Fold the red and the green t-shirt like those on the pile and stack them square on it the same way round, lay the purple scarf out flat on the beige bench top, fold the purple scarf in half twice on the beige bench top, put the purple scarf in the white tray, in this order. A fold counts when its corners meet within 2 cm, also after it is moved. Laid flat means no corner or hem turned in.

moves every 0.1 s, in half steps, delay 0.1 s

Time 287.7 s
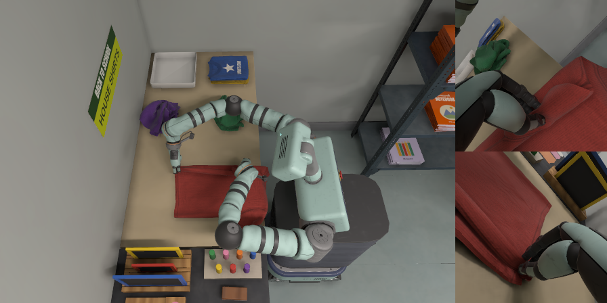C559 R441826425500600500496500400012t513529605i517554605m503554606e505784481 L517825420500600500504500400015t513474604i518447606m503446605e500759329

Rt500491499i500505500m500507499 Lt500507500i499494499m501493500
Rt500497500 Lt500502500i500498500
Rm500501500
Lt500499500
hold
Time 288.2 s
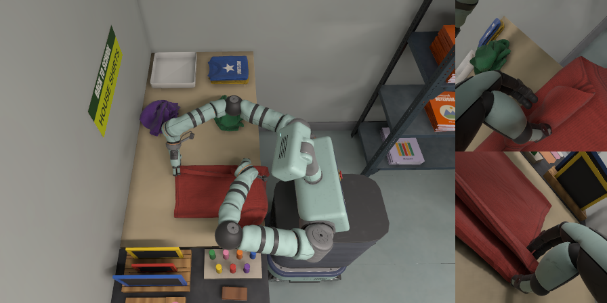C559 R441827425500600500496500400034t513516604i518563605m503563605e505784481 L517825420500600500504500400034t513484604i518437605m504437605e500759329

hold
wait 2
R503496497
R503492492498502499500 L503492499497500501500
R503484491496502501500 L503486499494500500500
R503474497489500501500 L503476503488498498500
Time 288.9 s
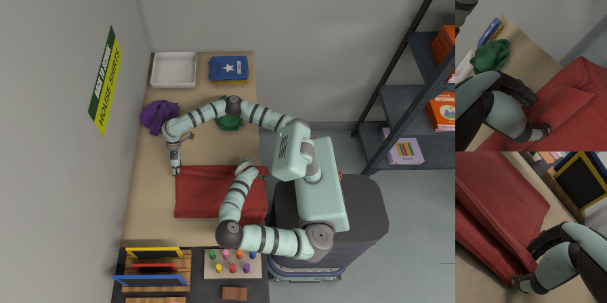C559 R441826424500600499495499400034t513516605i518563605m503563605e505784481 L517825420500600499504499400034t513484604i518438606m504437605e500758329

R502468505481500500500 L502470511481498500500
R502472511477500500500 L501472515477500500500
R504478514476500502500e507532511 L502478518477500499500
R503482516478500503500e506540508 L502484520479500499500
R502486518478500501500e506538506 L503486522479500499500
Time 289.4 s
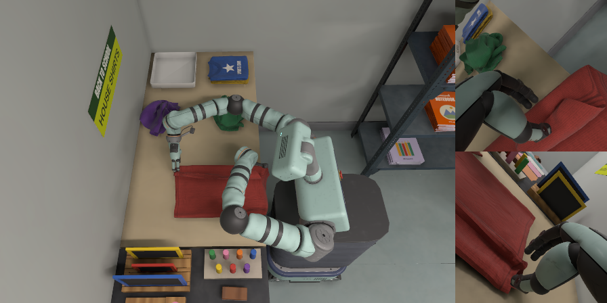C559 R441819427499598479495478402034t513516605i518563605m503563605e508789485 L517818424501598478504478403034t513484604i518438606m504437605e505749341

R501492515483500501500e503530503 L502490520483500501500
R503494510489500501500e501522498 L502496513489500501500
R503496503494500500500 L502498505494500500500
L503496499
hold
